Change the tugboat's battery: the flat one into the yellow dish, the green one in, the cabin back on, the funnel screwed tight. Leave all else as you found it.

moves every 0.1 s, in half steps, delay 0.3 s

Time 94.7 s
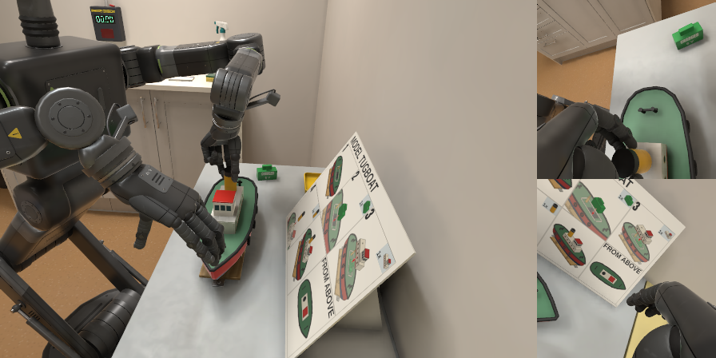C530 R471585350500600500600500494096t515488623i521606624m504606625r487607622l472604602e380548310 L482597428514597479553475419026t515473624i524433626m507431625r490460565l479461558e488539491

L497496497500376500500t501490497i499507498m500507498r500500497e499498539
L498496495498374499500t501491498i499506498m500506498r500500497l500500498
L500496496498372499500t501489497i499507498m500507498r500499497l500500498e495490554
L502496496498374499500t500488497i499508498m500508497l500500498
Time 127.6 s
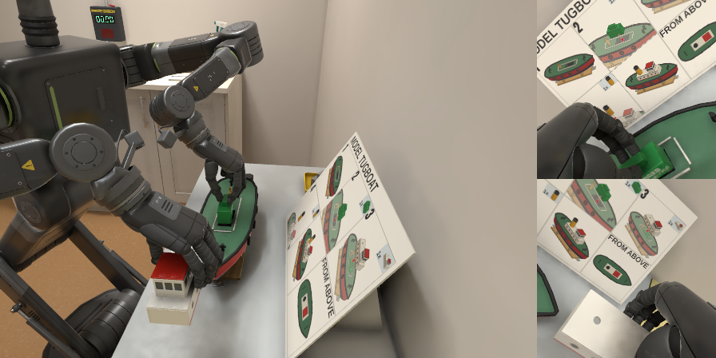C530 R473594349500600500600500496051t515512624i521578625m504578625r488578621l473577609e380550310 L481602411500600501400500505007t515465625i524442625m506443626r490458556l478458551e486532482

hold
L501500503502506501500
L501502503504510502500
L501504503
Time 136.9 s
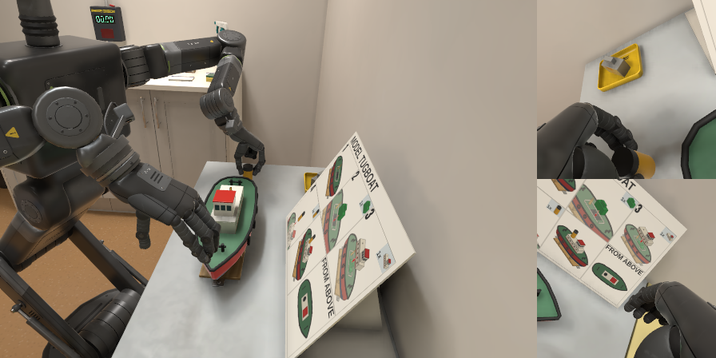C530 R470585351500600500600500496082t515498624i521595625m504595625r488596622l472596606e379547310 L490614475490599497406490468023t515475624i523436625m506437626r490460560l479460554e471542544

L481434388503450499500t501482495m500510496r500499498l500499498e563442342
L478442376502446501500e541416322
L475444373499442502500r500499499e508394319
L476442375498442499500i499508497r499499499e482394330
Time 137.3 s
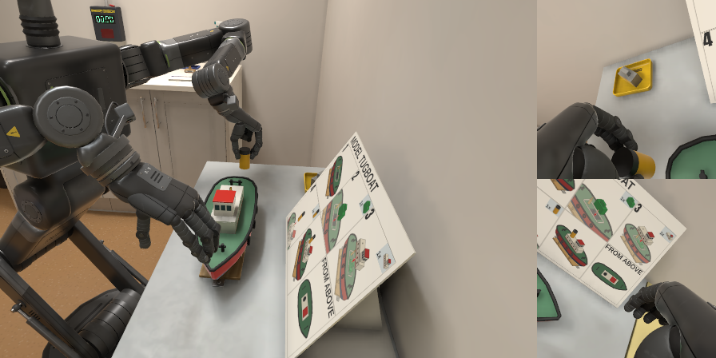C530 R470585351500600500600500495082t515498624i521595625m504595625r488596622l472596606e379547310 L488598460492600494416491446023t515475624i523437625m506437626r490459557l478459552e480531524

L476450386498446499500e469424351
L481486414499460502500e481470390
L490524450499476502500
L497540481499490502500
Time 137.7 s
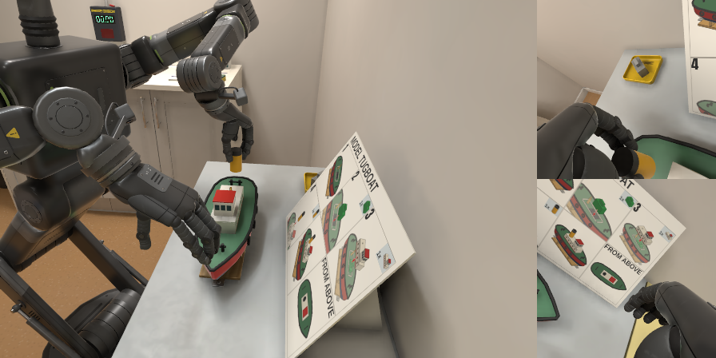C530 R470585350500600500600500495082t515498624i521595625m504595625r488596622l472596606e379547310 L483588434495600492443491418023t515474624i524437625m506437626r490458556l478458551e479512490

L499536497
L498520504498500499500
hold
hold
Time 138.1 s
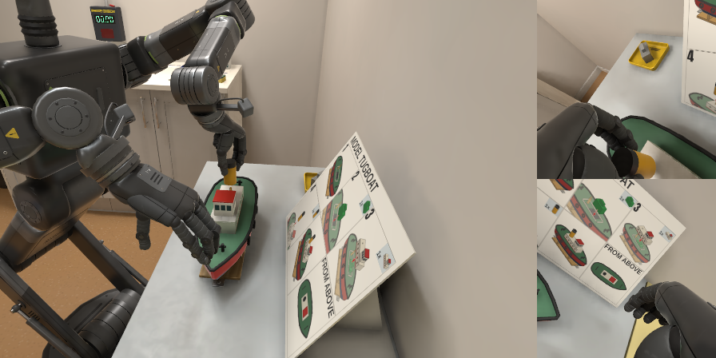C530 R470585351500600500600500495082t515498624i521595625m504595625r488596622l472596606e380547310 L482593427495600491453490412023t515474624i524437625m506437626r490458556l478458551e479514481

hold
hold
hold
R498498504
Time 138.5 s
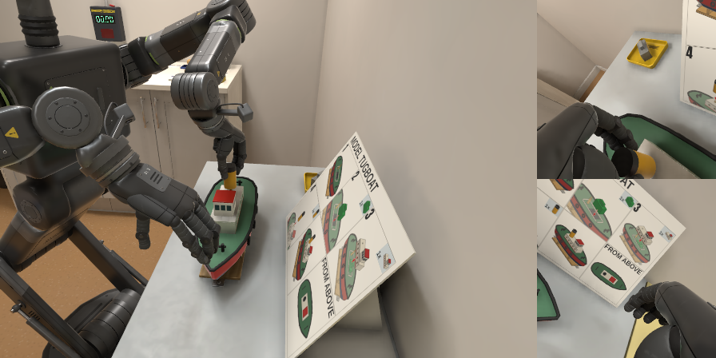C530 R470585350500600500600500495082t515498624i521595625m504595625r488596622l472596606e379547310 L482595427496599491453490412023t515474624i524437625m506437626r490458556l478458551e479515481

R500498506 L500498504
R500498506 L500498506
R500498506
hold
L499498502
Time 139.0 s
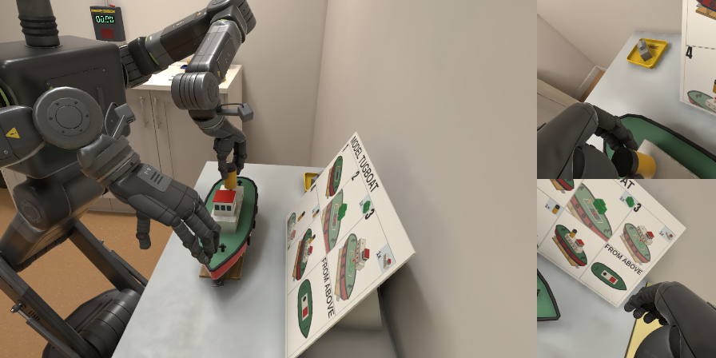C530 R470585351500600500600500495082t515498624i521595625m504595625r488596622l472596606e380547310 L482595428495599491453490412023t515474624i524437625m506437626r490458556l478458551e479515481

hold
L499498502502500501500
L499498502507500503500
L499500502512500503500
L499502502
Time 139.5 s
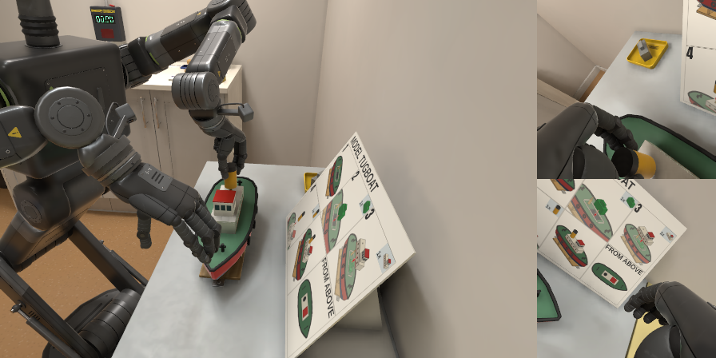C530 R470585351500600500600500495082t515498624i521595625m504595625r488596622l472596606e380547310 L482595428495600491453490412023t515474624i524437625m506437626r490458556l478458551e479515481

L500504504
L500506504
L498508504
L499508502
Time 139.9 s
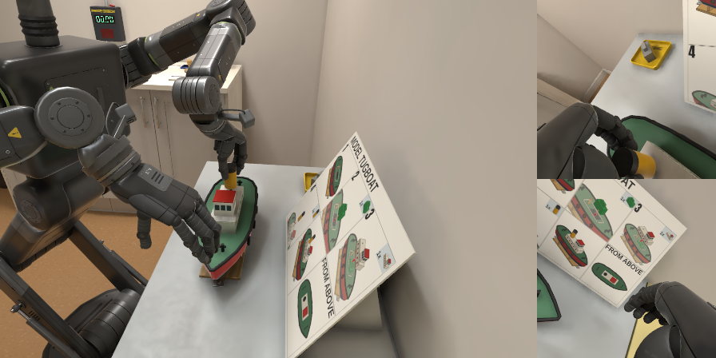C530 R470585351500600500600500495082t515498624i521595625m504595625r488596622l472596606e380547310 L482595428494600497453494412023t515474624i524437625m506437626r490457556l478458551e479516478

L499506502500504500500
L499502502500510500500
L497500501500524500500
L499498502500544500500
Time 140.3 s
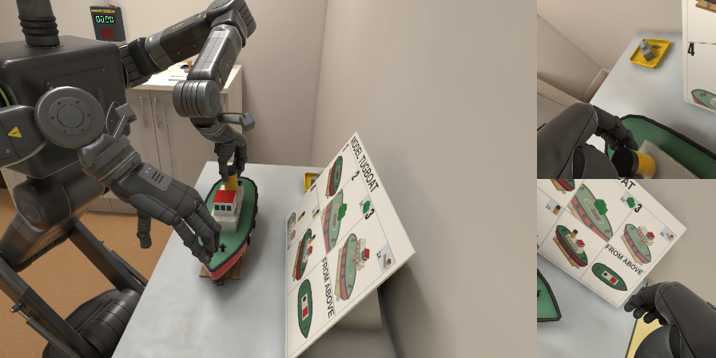C530 R470585351500600500600500495082t515498624i521595625m504595625r488596622l472596606e380547310 L483597428494600497452494412023t515474624i524437625m506437626r490458556l478458551e480517478

L500498500500570500500e498486525
L501496498497598501500
L499496497498616499500e501484565
L499498497498626499500
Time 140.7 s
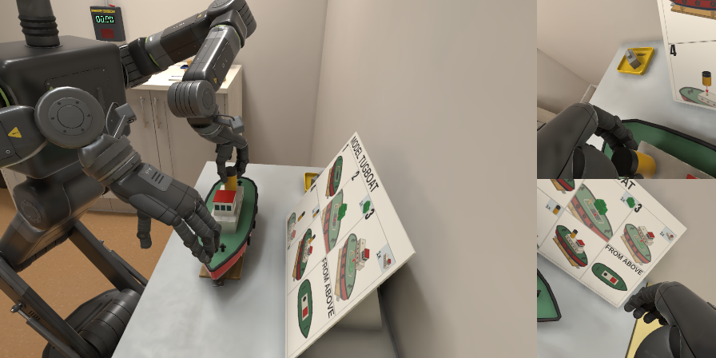C530 R470585351500600500600500495082t515498624i521595625m504595625r488596622l472596606e380548310 L482598428493600499429494430023t515474624i524436625m506437626r490457556l478458551e480516481

L498498499500628500500e501502596
L496498498500628500500
L496498498498624499500e495520611
L496498500498618499500
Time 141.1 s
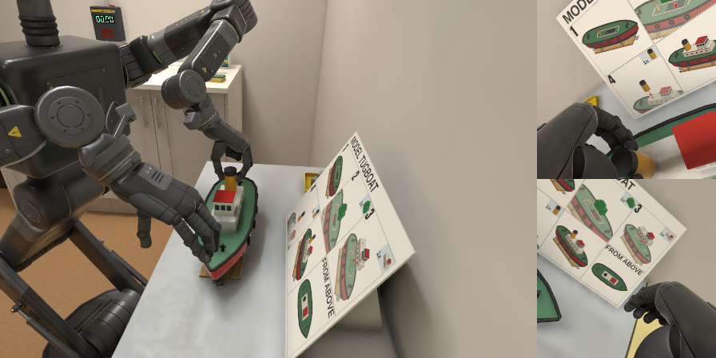C530 R470585351500600500600500495082t515498624i521595625m504595625r488596622l472596606e380548310 L483598428494600504400494505023t515474624i524437625m506437626r490457556l478458551e480514496

L495498502498610499500e482506579
L496498500498596499500
L496496500500582500500
L495496502499574502500
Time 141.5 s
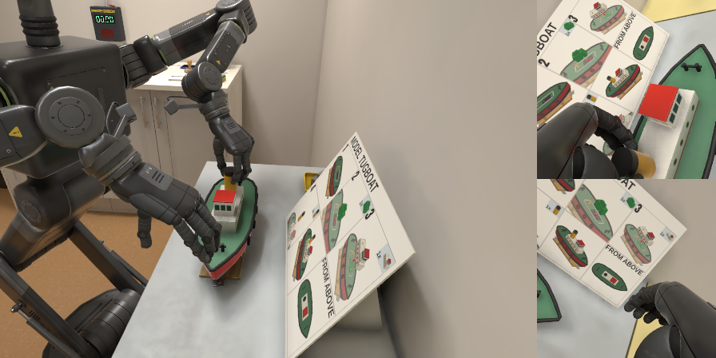C530 R470585351500600500600500495082t515498624i521595625m504595625r488596622l472596606e380548310 L482598428499600507436494576022t515474624i524437625m506437626r489457556l478458551e479518516

L496496500499574502500e508544527
L495498502498576499500e519582527
L495498502498576499500e523598523
L497498503500580500500e524604506
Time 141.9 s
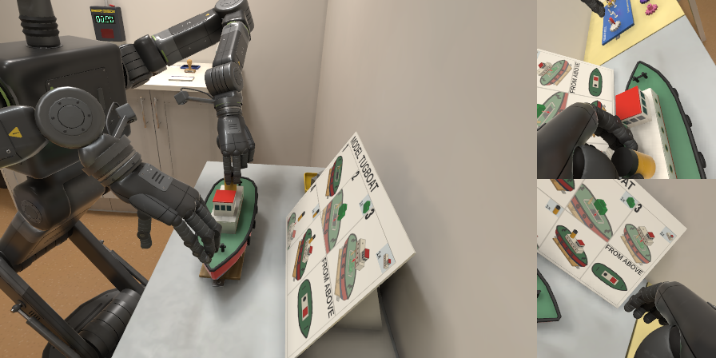C530 R470585351500600500600500495082t515498624i521595625m504595625r488596622l472596606e380548310 L482598427502600507484494598023t515474624i524437625m506437626r489457556l478458551e478521522

Re500494500 L497498503500592500500e526604480
L496498505500606500500
L498498506500618500500
L498498506500624500500
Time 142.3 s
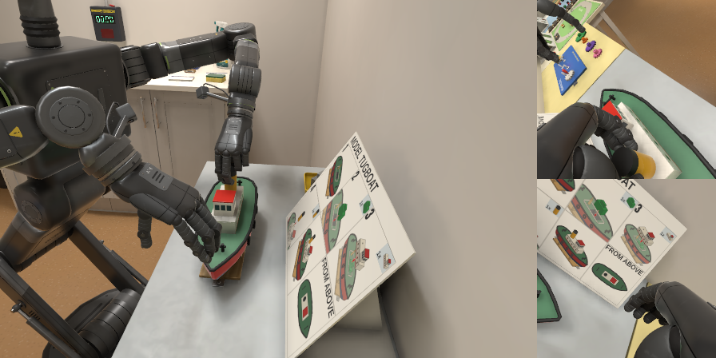C530 R470585351500600500600500495082t515498624i521595625m504595625r488596622l472596606e380548310 L482598428506600504539494592023t515474624i524437625m506437626r490457556l478458551e483541523

L498498506500628500500
L500498506500630500500e515496400
L500498506501630498500e509482400
L500498504501628498500e502472406
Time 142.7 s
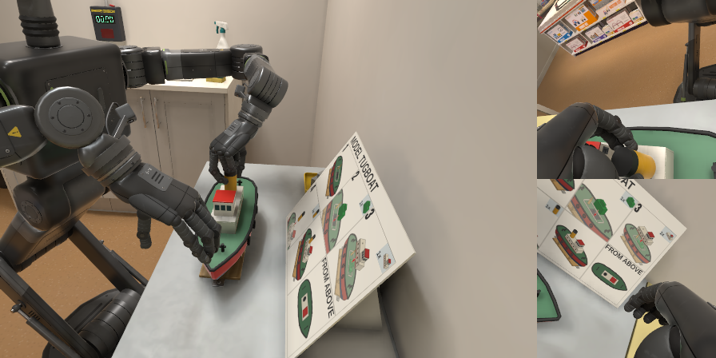C530 R470585351500600500600500495082t515498624i521595625m504595625r488596622l472596606e380547310 L482598428506600498594495533022t515474624i524437625m506437626r490457556l478458551e487549508

L500498504501628498500e494442411
L503498503500626500500e487424423
L503496503500606500500e485436442
L501498503500580500500e487454464
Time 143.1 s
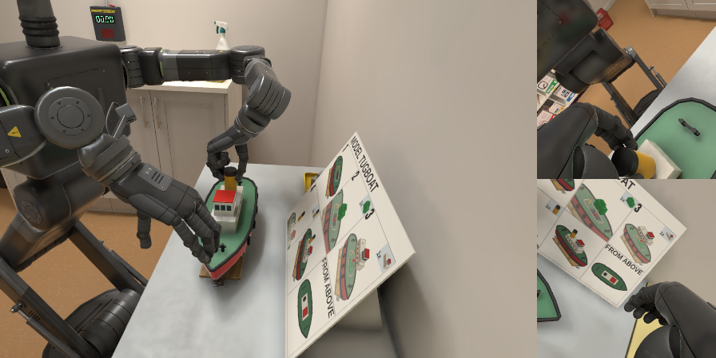C530 R470585351500600500600500495082t515498624i521595625m504595625r488596622l472596606e380547310 L482598428503600493585494447022t516474624i524436625m506437626r489457556l478458551e488543490

L501498503501548498500
hold
hold
L501498503500496500500t500486496i499508498m500509496
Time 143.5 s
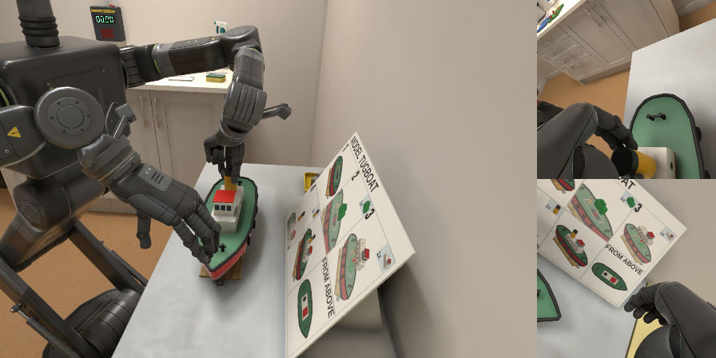C530 R470585351500600500600500495082t515498624i521595625m504595625r488596622l472596606e380547310 L482598428498600493542495409022t516474624i524436625m506437626r490457556l478458551e486533481

L499498502498488499500t500494499i499503499m500504499
L499498502499470497500t500501500i500499500m500499500e501496509
L499498502497446497500i500499500
L497498501497416497500t501502500i500498500m500499500e505500535
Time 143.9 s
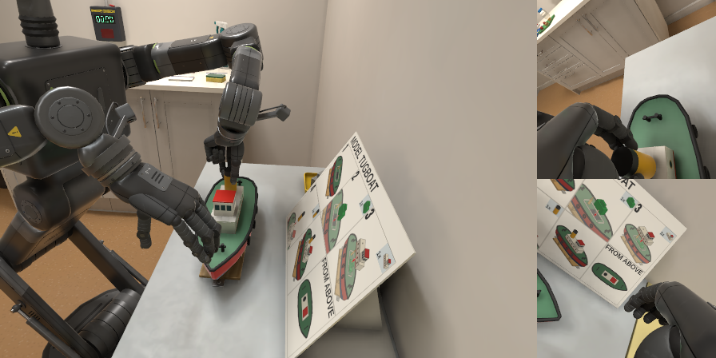C530 R470585351500600500600500495082t515498624i521595625m504595625r488596622l472596606e380547310 L482598428499600493543495410023t515474624i524436625m507437626r489457556l478458551e486533481

L497498501497390497500t501502500i500498500m500499500
L497498501498376495500t501505500i500496500m500496499r500500501e504498573
L497496501498372495500t500504500i500494500m500491499r501503503l500501501
L497496501500372496500t499502500m500492499r500502506l501502505e493484584
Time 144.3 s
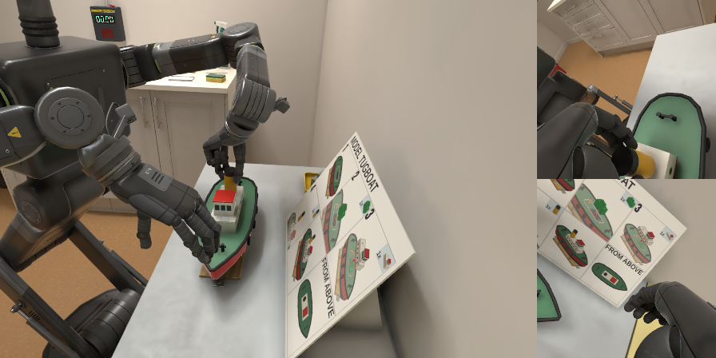C530 R470585351500600500600500495082t515498624i521595625m504595625r488596622l472596606e380547310 L482598428505600493582492444028t516476624i524433625m506434626r489457556l478458551e486533488

L497498501500372496500m500496500r500501504l500501504
L498498499500372496500r500500506l500500504e480464580
L498498499502372496500m500502500r500499504l500501504
L500498500502376496500l501501504e470442552
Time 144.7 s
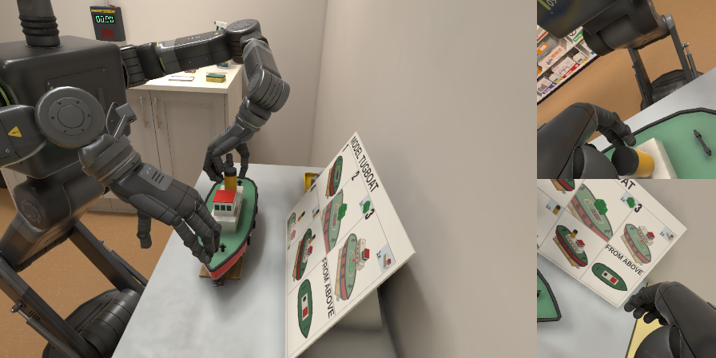C530 R470585351500600500600500495082t515498624i521595625m504595625r488596622l472596606e379546310 L482598428512599502595488528038t515480624i524427625m507425625r490460561l478460555e486531504

L500496500501384498500r500500502
L500498500501394498500e460412503
L498498499503400499500
L498498499504406500500e439380438
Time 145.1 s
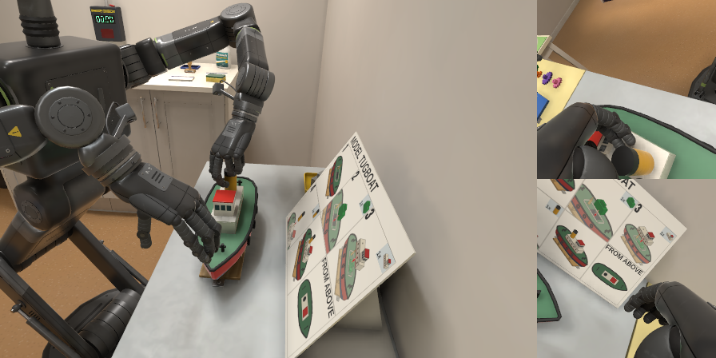C530 R470585351500600500600500495082t515498624i521595625m504595625r488596622l472596606e380547310 L482598428508599513542485590037t515480624i524427625m506427625r490459565l479461559e480520514

L499496502502418501500
L501496503502428501500e447420435
L501498503502434501500e468458457
L501498503502436501500e483478469
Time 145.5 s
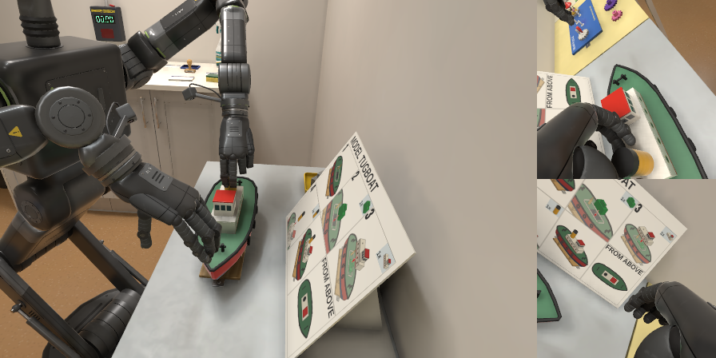C530 R470585351500600500600500495082t515498624i521595625m504595625r488596622l472596606e380547310 L482598428498598517480483596037t515480624i524427625m506427625r490460566l479461559e469499504

L500500504501426503500e494492478
L501498503501418503500e512512492
L501500503501408503500e532536500
L501498503500392504500e549556503
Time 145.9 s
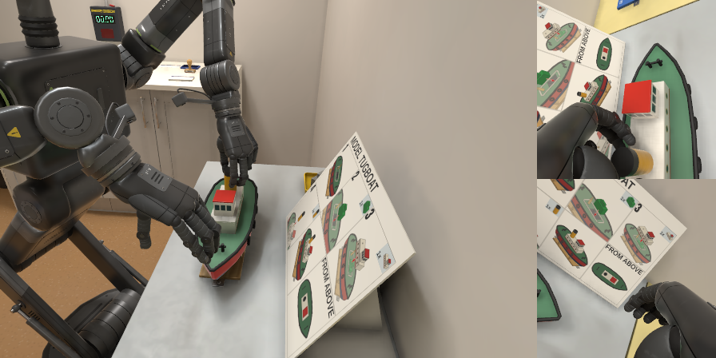C530 R470585351500600500600500495082t515498624i521595625m504595625r488596622l472596606e380547310 L482598428489598516439481577037t515480624i524427625m506427625r490460566l479461559e465493498

L502498505500378504500e554566490
L501498507500372504500
L499500508500370506500
L495498507498372506500
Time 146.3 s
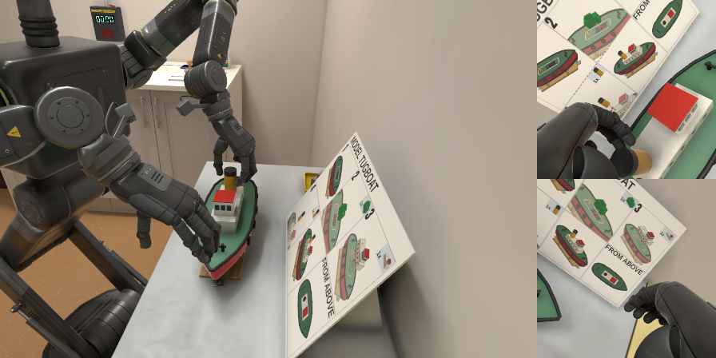C530 R470585351500600500600500495082t515498624i521595625m504595625r488596622l472596606e380547310 L482598428479598504404479518037t515480624i524427625m506427625r490460566l479461559e473502497

L495498507498376504500e495500448
L496498505498394504500e495500459
L496500505497418501500
L498500504497454501500
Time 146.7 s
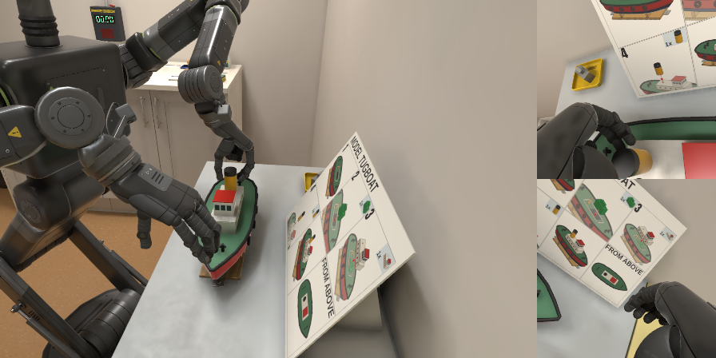C530 R470585351500600500600500495082t515498624i521595625m504595625r488596622l472596606e380547310 L482598428481597484426475438037t515480624i524427625m506427625r490460566l479461559e474504487

hold
hold
hold
Lm500501500
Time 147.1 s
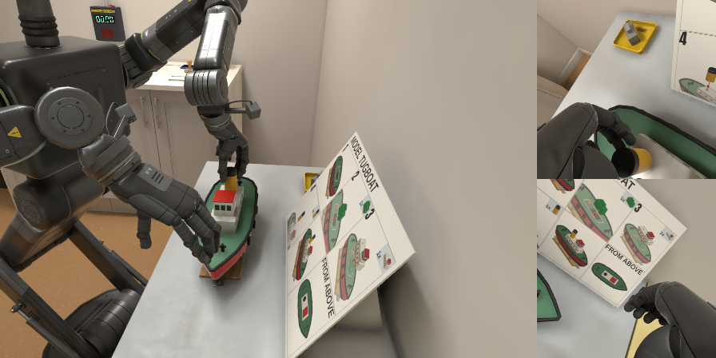C530 R470585351500600500600500495082t515498624i521595625m504595625r488596622l472596606e380547310 L482598428488597477455474415037t515480624i524427625m506427625r490460566l479461559e474505484

L497498501500504500500t500496500i500505500m500505500
L497496503500506500500m500505500
L498496504500508500500t500496500i500505500m500505500
L499498502500508500500t500496500i500505500m500501500
L499498502500510500500i500505500
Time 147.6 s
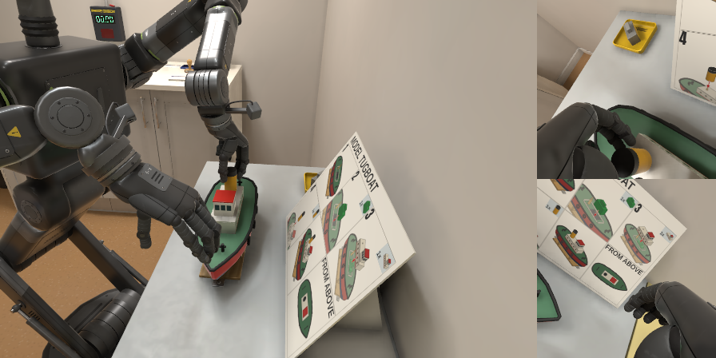C530 R470585351500600500600500495082t515498624i521595625m504595625r488596622l472596606e380547310 L482598428487597478453474416031t515477624i524431625m507431626r490460566l479461559e474505484

L497498501498514499500t500496500i499500500
L500498500498532499500i499503499m500504499
L500498500500552500500t500491498i499506498m500507498r500500498l500500498
L502500501500584500500t501486496i499511497m499510497r500500497e502500531
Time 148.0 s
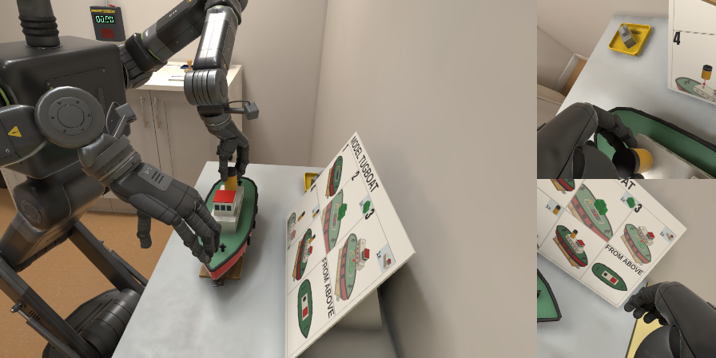C530 R470585351500600500600500495082t515498624i521595625m504595625r488596622l472596606e380547310 L482598428485597479447474420027t516474624i524432626m506431626r490460566l479461559e474504485

L501500498500610500500t500490497i499508498m500506498l501500497
L499498497498624499500t500489497m500507498r500500497e508508560
L498498495498628499500t500487496i499508498m500507497r500500497l501499498
L497498497497630501500t500485496m500508497l501499498e510524569
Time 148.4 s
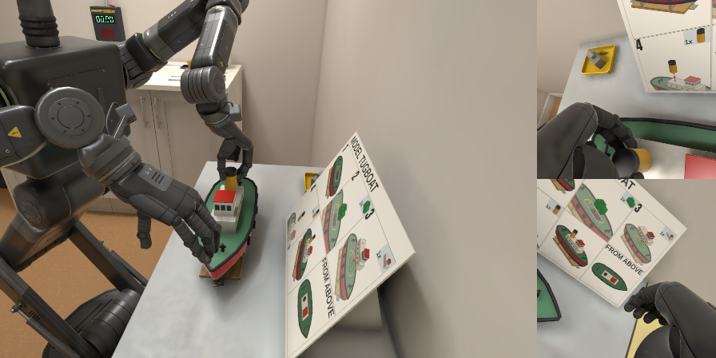C530 R470585351500600500600500495082t515498624i521595625m504595625r488596622l472596606e380547310 L482598428477597489413474457025t516473624i524434625m506433625r490460563l479461557e474505491

L495498496499628502500i499509498r500500497l500500498
L494498498500622500500t501488497i499507498m500507498l500500498
L494498498500616500500t501486496i499508498m500508497r500499497l500500498e513540551
L494498500497612501500l500499498
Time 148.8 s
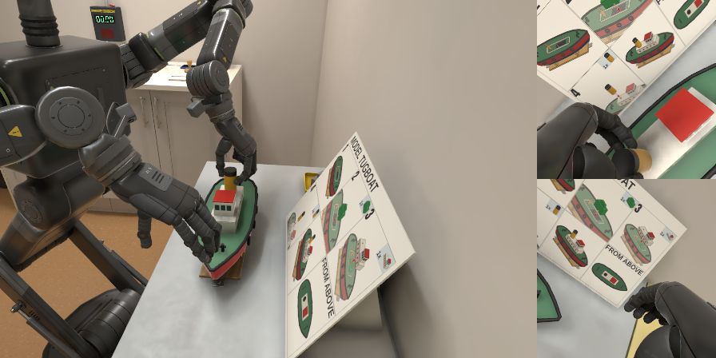C530 R470585351500600500600500495082t515498624i521595625m504595625r488596622l472596606e380547310 L482598428476596511412474540025t515473624i524434625m506433625r490460560l479460554e477509504

L494498500499608502500t501489497i499507498m500507498r500499498
L493498501500606500500r500499498l500499499
L493498501500608500500t501490498i499506499m500506498l500499499
L494498504500608500500r499499499
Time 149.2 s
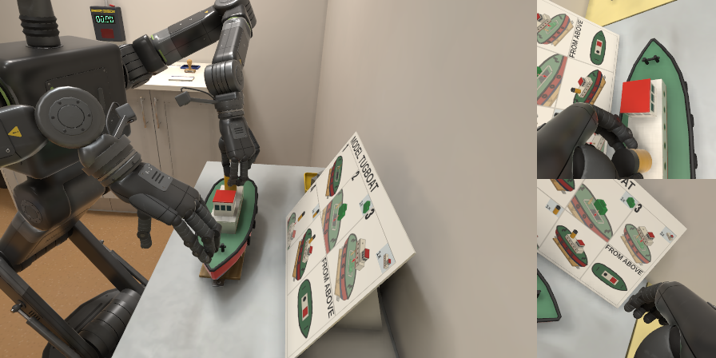C530 R470585351500600500600500495082t515498624i521595625m504595625r488596622l472596606e380547310 L482598428490597524465474590025t515473624i524434625m506433625r490459557l479459552e480518512

L494498504500614500500r499498499e520550484
L494498504500618500500
L493500506500624500500e517536459
L495500507500628500500e515528448
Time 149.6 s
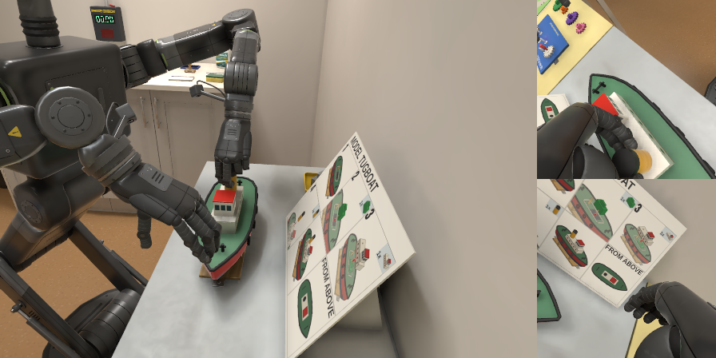C530 R470585351500600500600500495082t515498624i521595625m504595625r488596622l472596606e380547310 L482598428510597524536474590025t515473624i524434626m506433625r490458556l478458551e484529512

L497498507500628500500e512522444
L497498507500628500500t501488497e510520446
L499500508500628500500t501489497m500505498e507512442
L501500507501626498500t501488497e503500447
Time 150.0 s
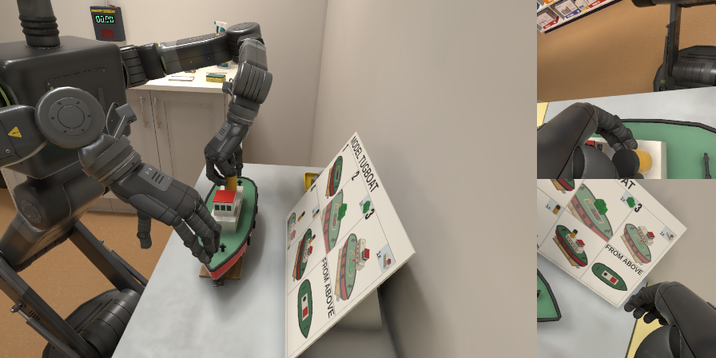C530 R470585351500600500600500495082t515498624i521595625m504595625r488596622l472596606e380547310 L482598428524597508592474531025t515474624i524434626m506434625r490457556l478458551e487535504

L501500507501628498500t501486496i499506498m500505498
L502498505501626498500t501485496i499507498m500506498e499496465
L502498505500608500500t500484496i499508498
L503498503501582498500
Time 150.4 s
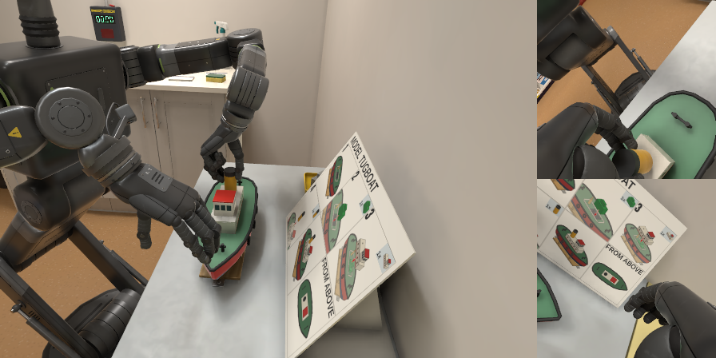C530 R470585351500600500600500495082t515498624i521595625m504595625r488596622l472596606e380547310 L482598428522597486582474449025t516474624i524434626m506434625r490457556l478458551e487537494

L501498503501546498500
L499498502501520498500t500487496i499507498
Lt500490497i499506498m500505499
L499498502498500499500
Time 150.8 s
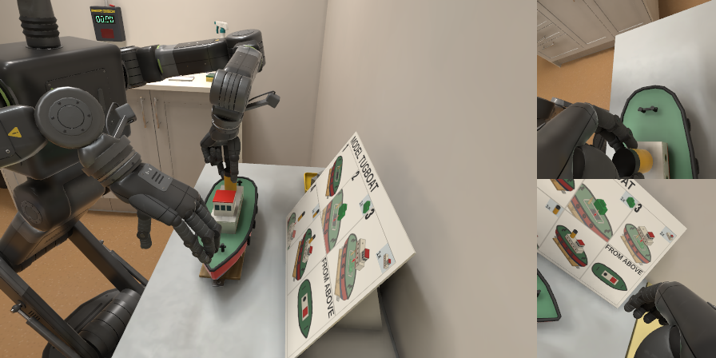C530 R470585351500600500600500495082t515498624i521595625m504595625r488596622l472596606e380547310 L482598428510597477540475412024t516473624i524434626m506434625r490457556l478458551e487537491

Lm500504499
L499498502498498499500t500494499i499503499m500503499
L499498502498494499500t500499500i500501500m500501500
L497498501498482499500t500501500i500499500m500499500
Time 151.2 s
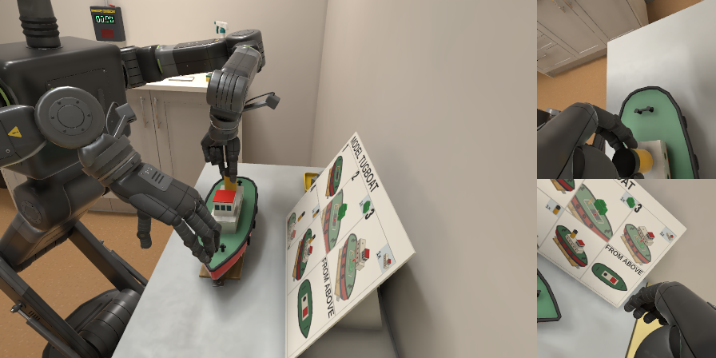C530 R470585351500600500600500495082t515498624i521595625m504595625r488596622l472596606e380547310 L482598428510597477538475411025t516473624i524434625m506433625r490457556l478458551e487537491

L497498501500464500500t500501500i500499500m500498500e499496502
L497498501500438500500t500502500i500498500m500498500
L496498498500408500500t500502500i500497500m500497500
L496500498498384499500t500504500i500496500m500496500e501504529
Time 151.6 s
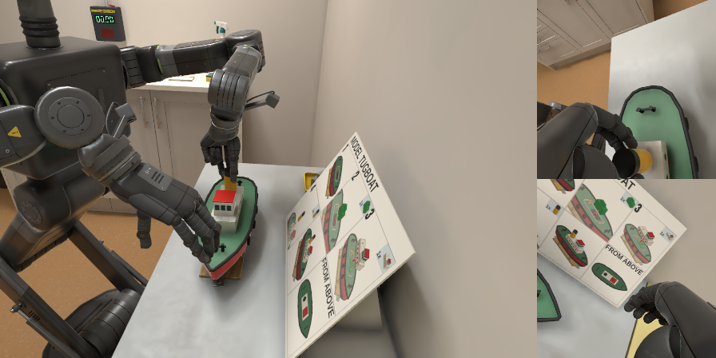C530 R470585351500600500600500495082t515498624i521595625m504595625r488596622l472596606e380547310 L482598428513597478549474417028t515475624i524432625m507432626r490457556l478458551e487537491

L496498498500374500500t500503500i500496500r500501501l500501501
L498496499500374500500r500501502e497494549
L498496499498372499500r500502506l501502505e495490554
L501496498498372499500i499500500r500501504l501501504
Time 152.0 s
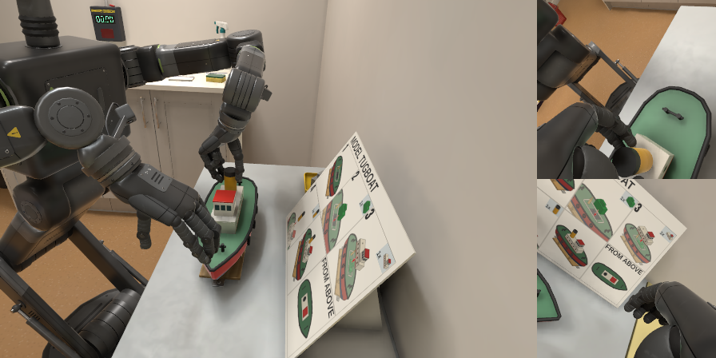C530 R470585351500600500600500495082t515498624i521595625m504595625r488596622l472596606e380547310 L482598428525597493592474470035t515478624i524428625m507428626r490457556l478459551e487537496

L501500498498374499500r500502507e490480554
L503498499498374499500r500501505l501501503
L502498501498376499500e482458544
L502498501500378500500r500500502l501501503
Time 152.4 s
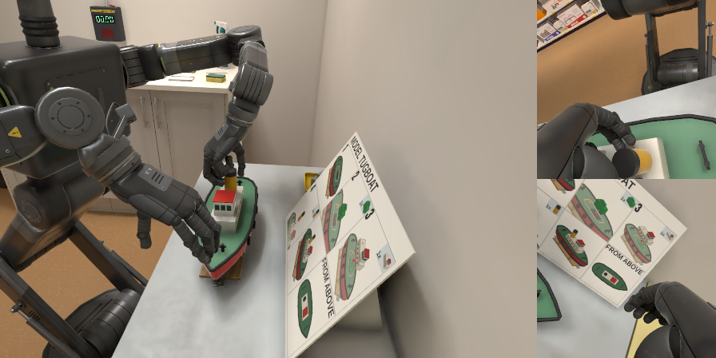C530 R470585351500600500600500495082t515498624i521595625m504595625r488596622l472596606e380547310 L482598428522596515581474552037t515479624i524427625m507427626r490459561l478460555e486535506

L502496501500384500500l500500502e477440519
L502496501498390499500e475434507
L501498503498394499500
L501498503498392499500
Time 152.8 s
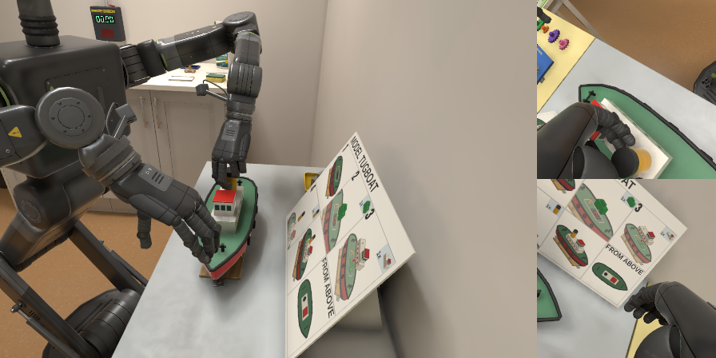C530 R470585351500600500600500495082t515498624i521595625m504595625r488596622l472596606e380547310 L482598428504596527516473595037t515479624i523427625m507427626r490460566l479461559e482525513

L503498503500392500500
L503498503500390500500e500490478
L503498503500386500500e513516479
L500500504500382500500
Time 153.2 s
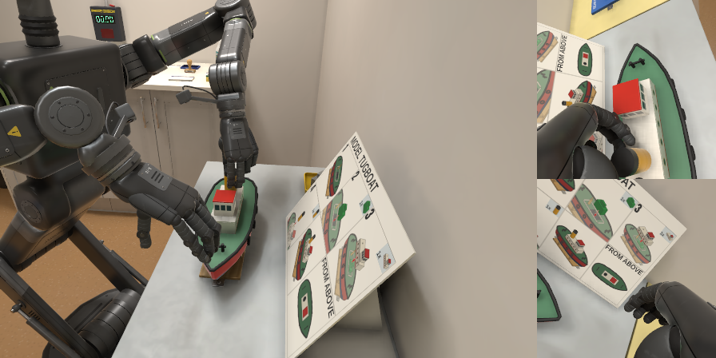C530 R470585351500600500600500495082t515498624i521595625m504595625r488596622l472596606e380547310 L482598428486596522448474581037t515479624i523427625m507427626r490460566l479461559e478514510

L500498506500376500500
L500496506501372498500e496476436
L498496506501370498500
L495498507500370500500e493484432
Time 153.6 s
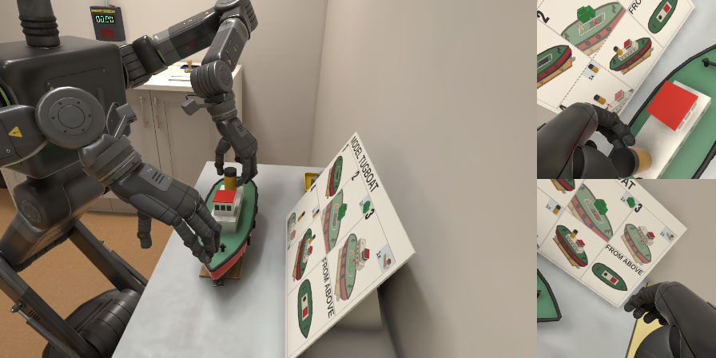C530 R470585351500600500600500495082t515498624i521595625m504595625r488596622l472596606e380547310 L482598428474596505405473518037t515479624i523427625m507427626r490460566l479461559e480515504

L495500507500376500500e496492442
L497498507502392501500e496496453
L496498505502418501500e498500469
L497498503500454500500
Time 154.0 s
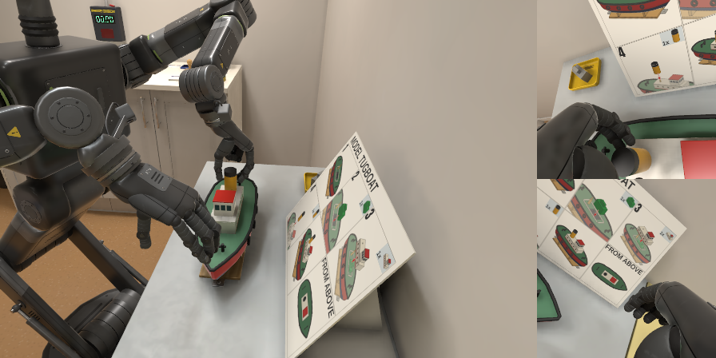C530 R470585351500600500600500495082t515498624i521595625m504595625r488596622l472596606e380547310 L482598428480597483425474439037t515479624i523427625m507427626r490460566l479461559e479512492

hold
hold
hold
Lm500501500
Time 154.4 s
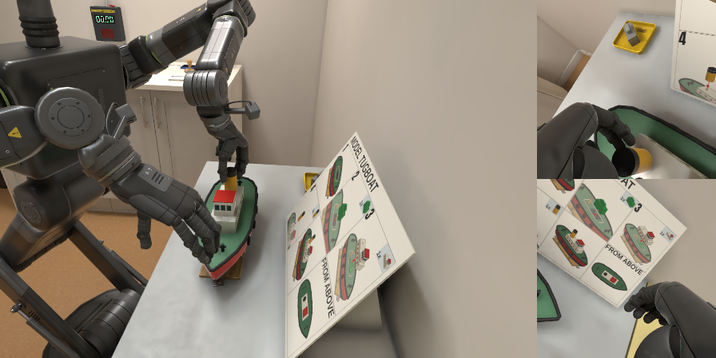C530 R470585351500600500600500495082t515498624i521595625m504595625r488596622l472596606e380547310 L482598428488597477454475415037t515479624i523427625m507427626r490460566l479461559e479512488

L501500503499502502500t500495500i500505500m500506500
L501500503499504502500
L501500503499506502500i500505500m500506500
L499498502498508499500t500496500i500505500m500501499
L497498501498510499500t500501500i500505500
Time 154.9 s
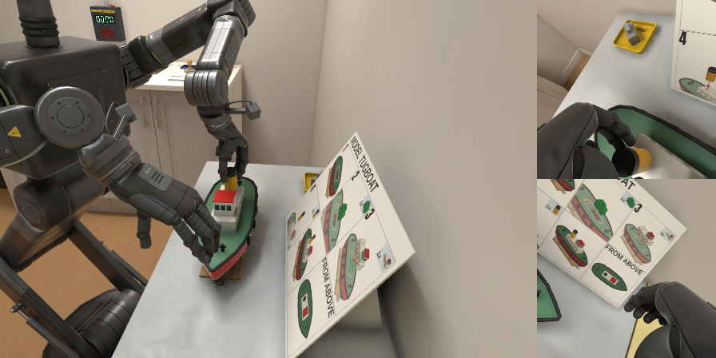C530 R470585351500600500600500495082t515498624i521595625m504595625r488596622l472596606e380547310 L482598428487597478453474416030t515476624i523431625m507431626r490460566l479461559e479512488

L497498501500516500500t500498500i500502500m500503499
L499498502500532500500t500492498i499504498m500507498r500500498l500499498
L500498500500554500500t500485496i499507497m499509497r500500497l501500497
L501498498500584500500m500508498l501499497e502500531
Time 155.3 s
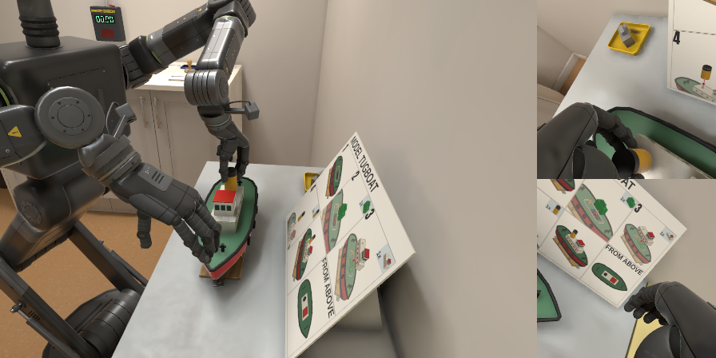C530 R470585351500600500600500495082t515498624i521595625m504595625r488596622l472596606e380547310 L482598428485596478447474419028t516475624i524433626m506432625r490460566l479461559e479512489

L502498496500610500500t500490498i500506499m500506499r500500497l501499497
L502498496498624499500t500489497m500507498r500500497e504510558
L499500497497628501500i499506499l500500498
L497500497499628502500r500500497l500500498e504520564
